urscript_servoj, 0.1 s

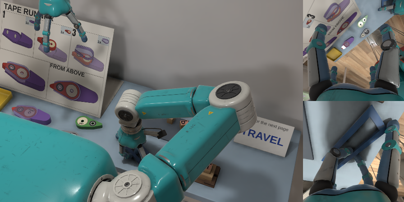R joints 90 46 -97 120 -97 67 124, 359 -136 813, 0 0 -100, -85 53 0, 9, tips 0 -11 123, 84 0 118, 0 11 123, -80 0 119. L joints 121 46 -84 83 -57 96 -27, 450 106 1140, 0 0 -100, 0 -100 0, 126, tips 0 73 123, 73 0 123, 0 -73 123, -73 0 123. Torso joints 389. Camera -290 -435 1809, 64 24 -73, 35 -94 0
servoj([1.5641, 0.8088, -1.6954, 2.0902, -1.6966, 1.1652, 2.1646]) # right
rq_move(238) # right
set_thumb([0.000, -0.011, 0.123]) # right
set_index([0.084, 0.000, 0.118]) # right
set_middle([0.000, 0.011, 0.123]) # right
set_ring([-0.080, 0.000, 0.119]) # right
servoj([2.1166, 0.8040, -1.4667, 1.4538, -1.0034, 1.6840, -0.4658]) # left
rq_move(0) # left
set_thumb([0.000, 0.073, 0.123]) # left
set_index([0.073, 0.000, 0.123]) # left
set_middle([0.000, -0.073, 0.123]) # left
set_ring([-0.073, 0.000, 0.123]) # left
set_torso([0.389])

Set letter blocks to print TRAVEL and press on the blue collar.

servoj([1.5668, 0.8096, -1.6930, 2.0894, -1.6920, 1.1670, 2.1621]) # right
rq_move(223) # right
set_thumb([0.000, -0.015, 0.123]) # right
set_index([0.083, 0.000, 0.119]) # right
set_middle([0.000, 0.015, 0.123]) # right
set_ring([-0.081, 0.000, 0.119]) # right
